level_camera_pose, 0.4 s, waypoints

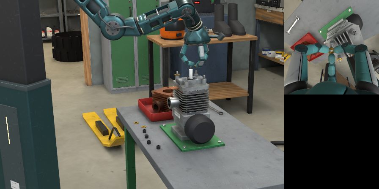R 199 396 1611, -1 100 0, -74 -1 -67, 15, tips 0 -16 136, 13 8 136, -13 8 137. Base. Camera 664, -1 30 95, 100 3 0
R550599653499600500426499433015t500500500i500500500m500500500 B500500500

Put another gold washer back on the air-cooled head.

R549601653500600500426500433000t500502499i496498498m504498497
